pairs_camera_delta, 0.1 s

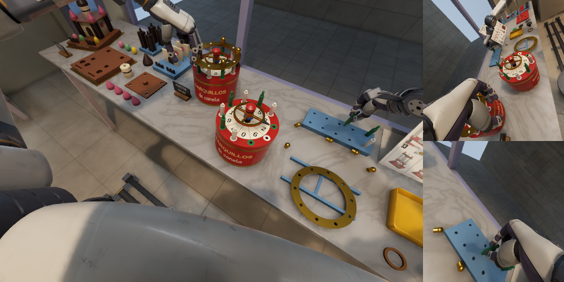R 491 -87 571, 2 48 88, 23 -85 46, 1, tips 15 34 125, 16 57 126, 7 44 66, -10 41 58, -21 40 53. L -81 -242 483, -1 54 84, -100 0 -1, 33, tips 15 -22 125, 24 -71 126, 6 -71 125, -10 -40 66, -21 -39 60. Camera 548, 0 -55 -84

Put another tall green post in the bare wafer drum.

R: position x=-65 y=+0 z=-25 rotation rx=-0.6 ry=-6.0 rz=-8.6 grip=-1 thumb thumb_x=+2 thumb_y=+13 thumb_z=-4 index index_x=+2 index_y=-12 index_z=-4 middle middle_x=+0 middle_y=+0 middle_z=-2 ring ring_x=+0 ring_y=+1 ring_z=-1 little little_x=+0 little_y=+0 little_z=-1 | L: position x=+0 y=+0 z=+0 grip=-1 thumb thumb_x=+0 thumb_y=+0 thumb_z=+0 index index_x=+0 index_y=+0 index_z=+0 middle middle_x=+0 middle_y=+0 middle_z=+0 ring ring_x=+0 ring_y=+0 ring_z=+0 little little_x=+0 little_y=+0 little_z=+0
